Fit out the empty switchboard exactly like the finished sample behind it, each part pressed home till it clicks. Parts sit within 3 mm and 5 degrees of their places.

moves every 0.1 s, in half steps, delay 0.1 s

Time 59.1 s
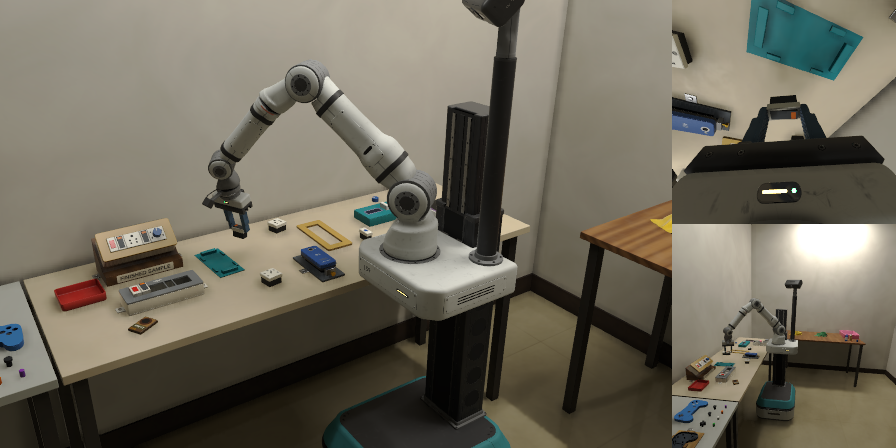C525 R423713701513597521416500554045e481593668

R424500396498530500500
R424500396500530502500
R422500396500530502500
R422500396498528500500
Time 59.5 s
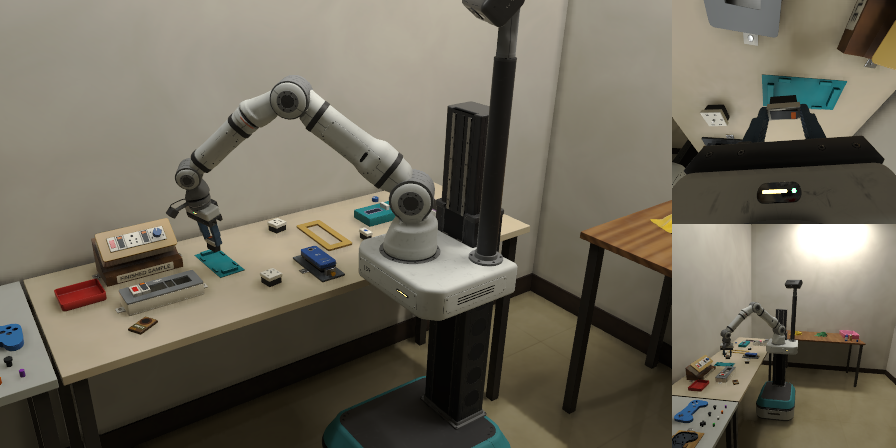C525 R405713676518597517432500573045e468604655

R424502396498524500500
R424506396500518500500
R433514408500512502500
R450524431
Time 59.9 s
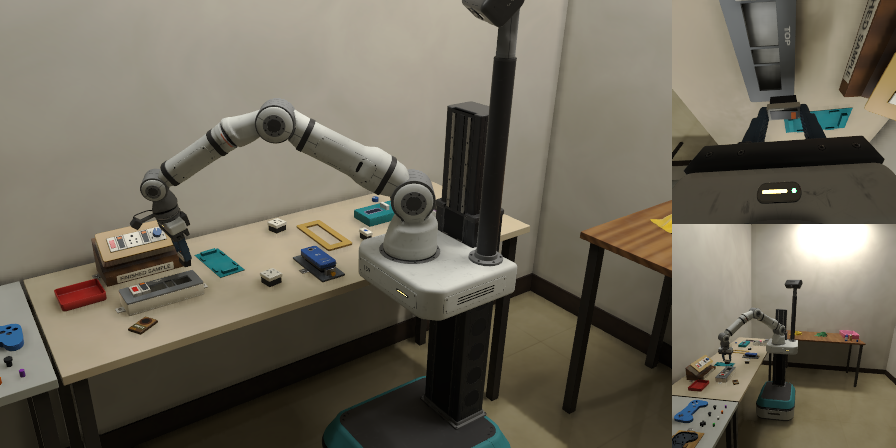C525 R390713656520597514444500583045e461614647

R471522459
R486512485498500500500
hold
hold
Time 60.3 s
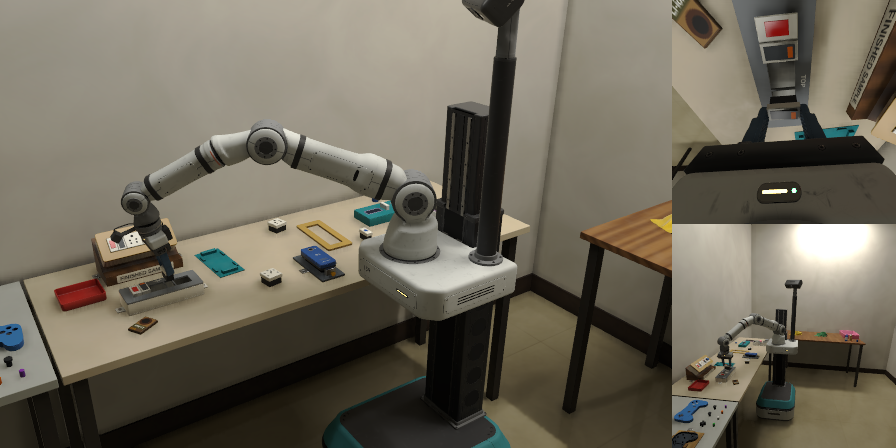C525 R383717646520597513446500584045e457624643

hold
R502500500
hold
R502502502
R505506503
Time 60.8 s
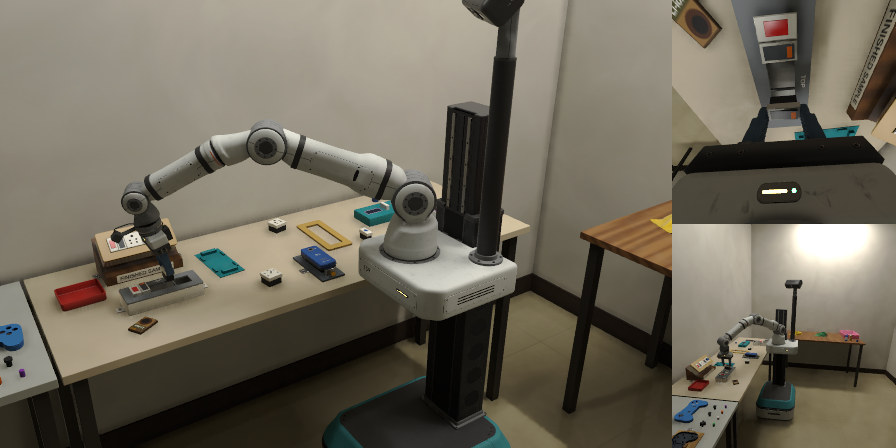C525 R383717646520597513446500584045e457624643

R503514503
R500520500
R500526500
R500526500
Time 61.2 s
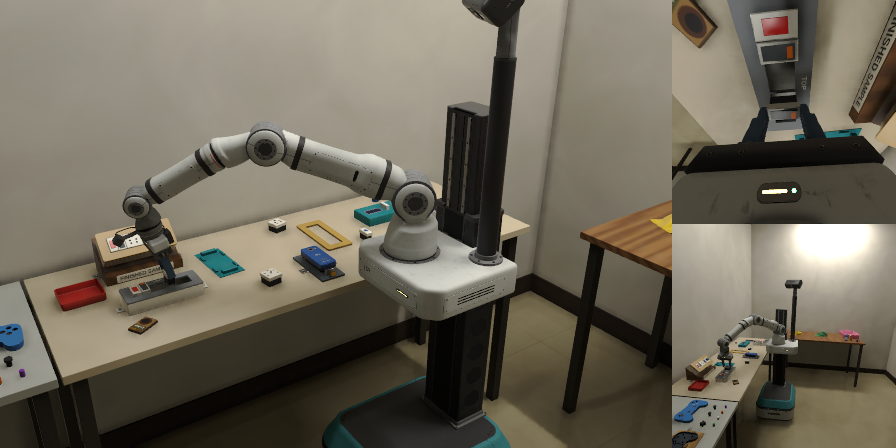C525 R383721646520597513446500584045e456625643

R500526500
R502528500
R502532500
R502534502
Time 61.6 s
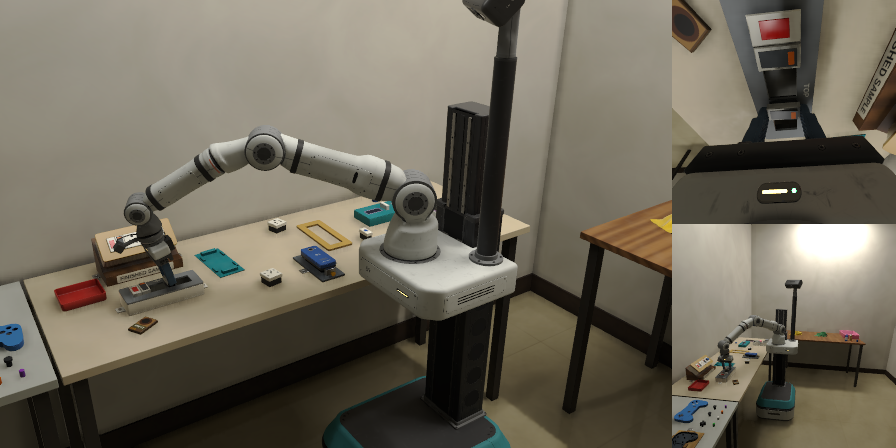C525 R383725646520597513446500584045e455628643

R502542502
R502546502
R504544501
R504540501
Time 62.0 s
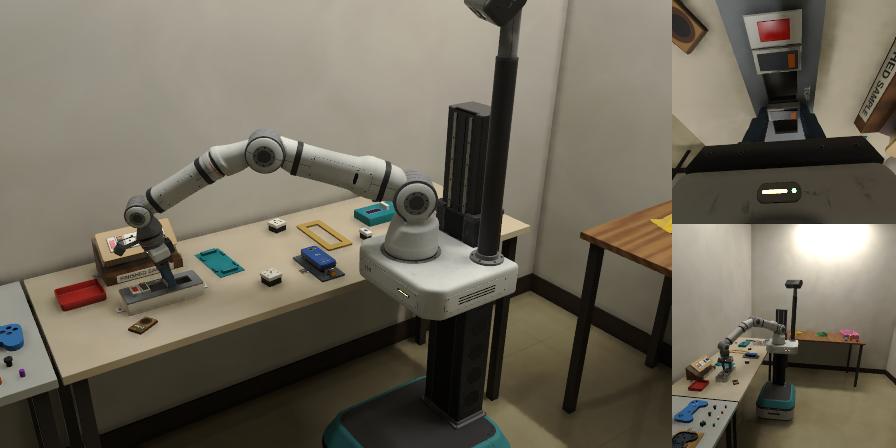C525 R383727646520597513446500584045e454630643

R502520502
R502502500
R502498500
R502496500
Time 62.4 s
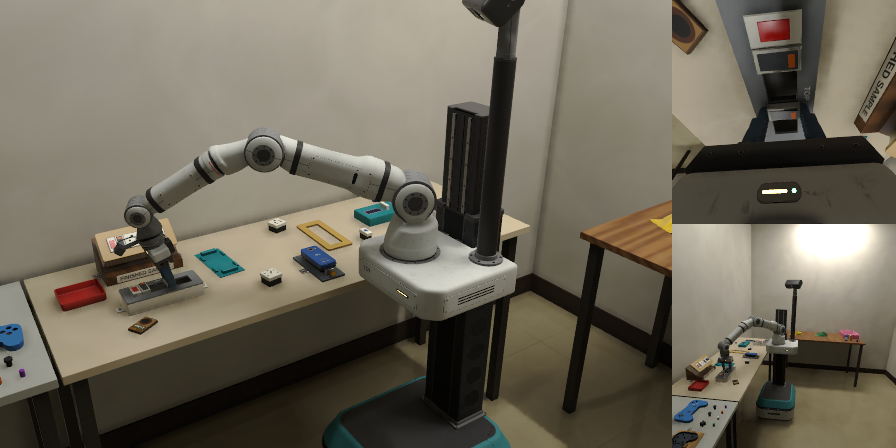C525 R383727646520597513446500584045e455629643

hold
hold
R502496500500500500510
hold
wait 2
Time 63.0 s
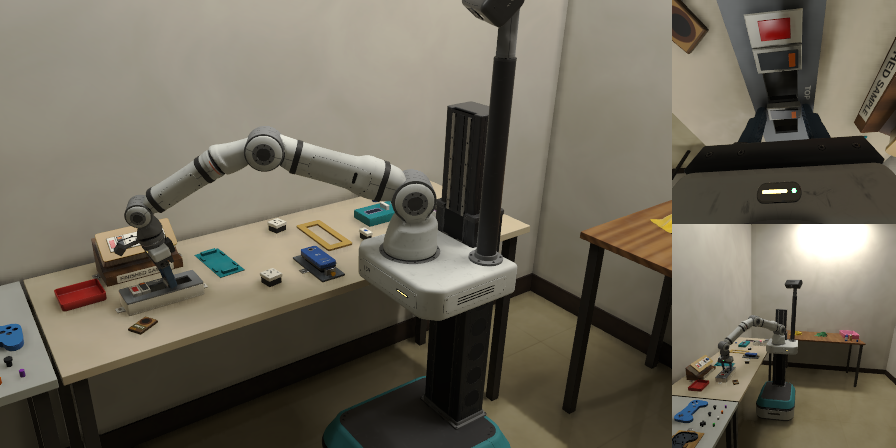C525 R384726646520597513446500584055e455628643

R500490500
R500470500
R507462515
R523468538
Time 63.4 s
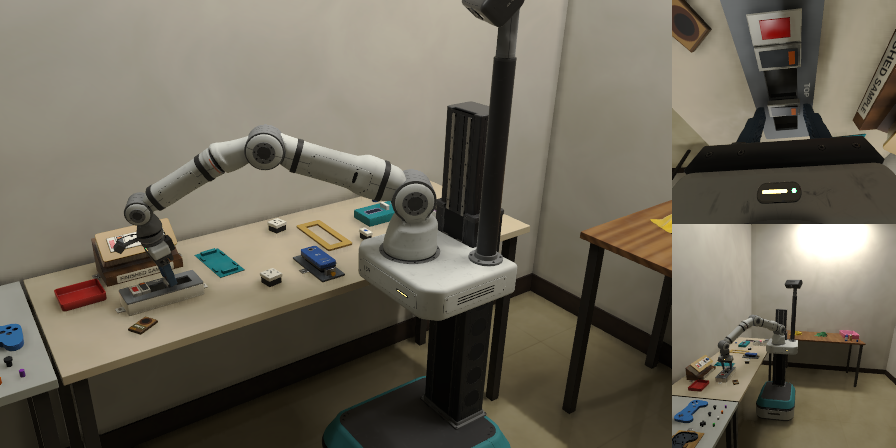C525 R383724646520597513446500584055e456627643

R539480565500498500510
R552490587498496500500
R559496600497494503500
R562498603497492505500
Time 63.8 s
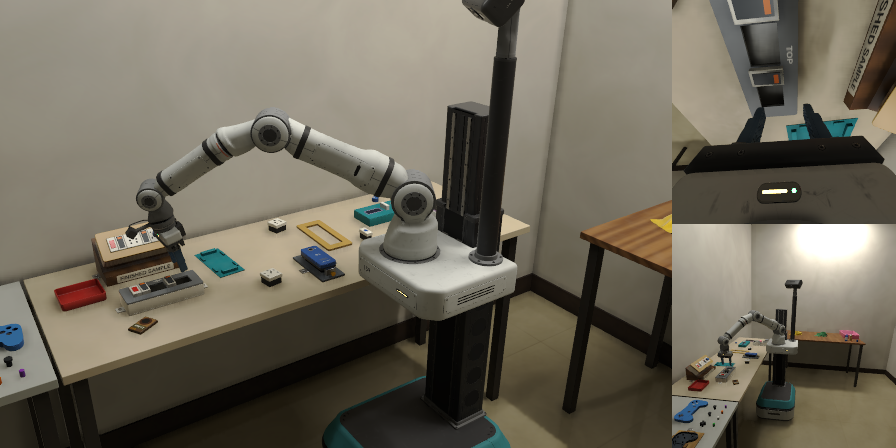C525 R391719659519597513445500583056e460616649

R563498603495492507500
R563500601494492510500
R562500603492492510500
R562498603492492510500
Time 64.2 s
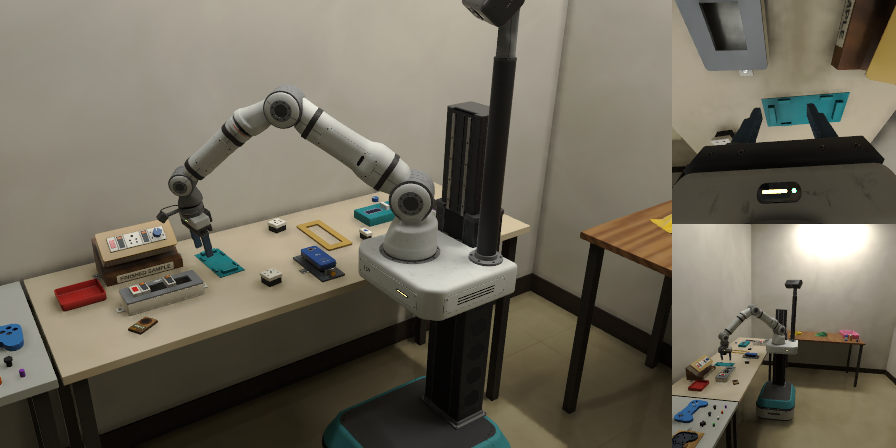C525 R404719681513599510440500580065e469605662

R562498603492492510500
R563500603492492510500
R562500603494492510500
R562500603493492508500
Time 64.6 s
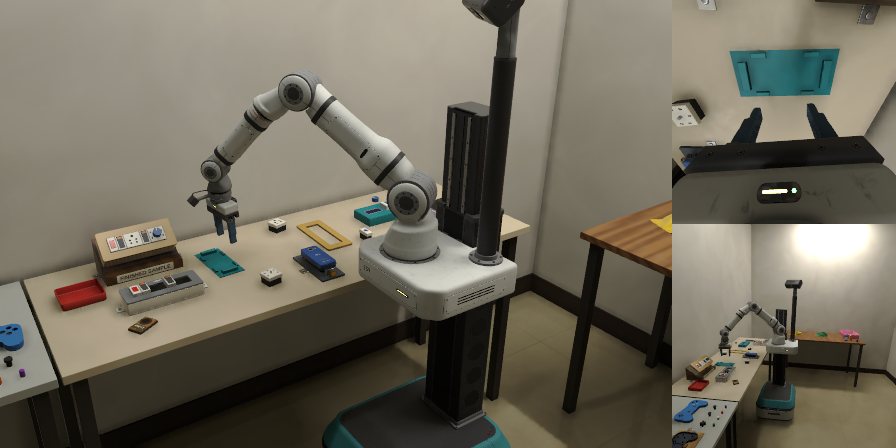C525 R419719705504600503435500576065e480597678

R561500601495492505500
R562500603497492503500
R562500603498492502500
R563500603500492500500
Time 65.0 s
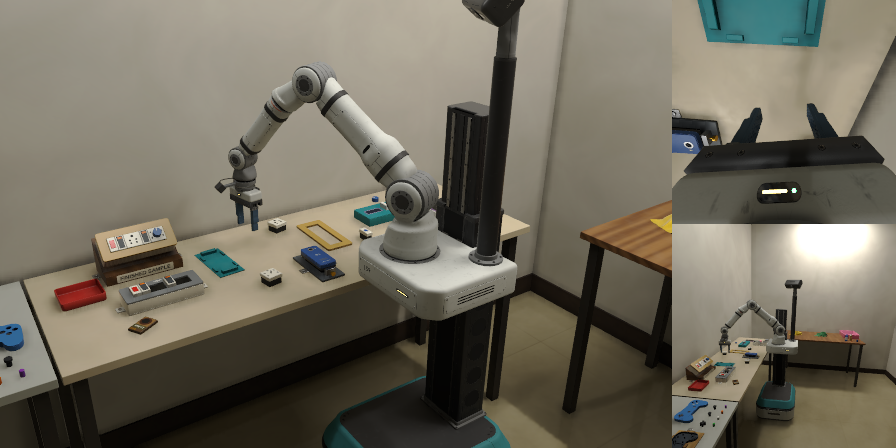C525 R430719725500600500431500572065e487596688

R563502601502494500500
R561508599502494500500
R552516587
R538526563500498500500
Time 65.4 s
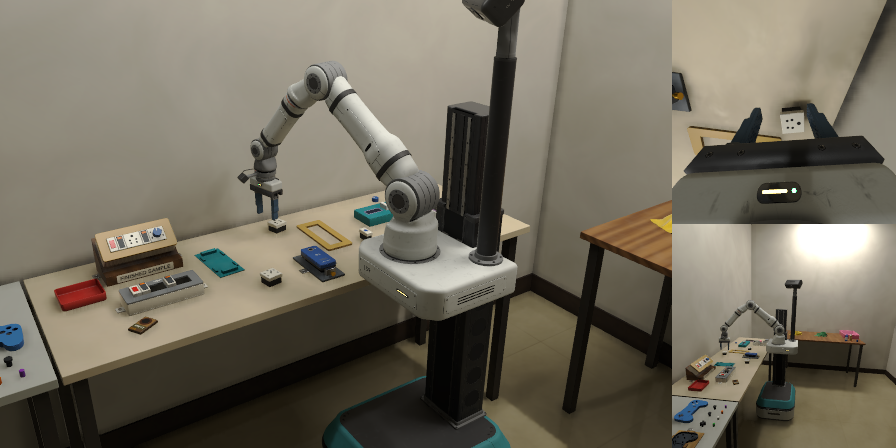C525 R443720746499600500427500569065e494598700

R522526536
R507514515
hold
hold
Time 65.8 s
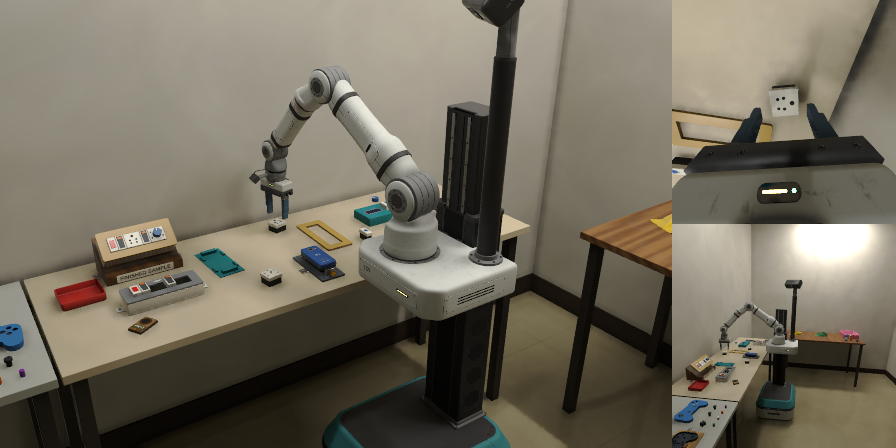C525 R449724756499600500427500568065e495602706

hold
hold
R500516500
R498534498
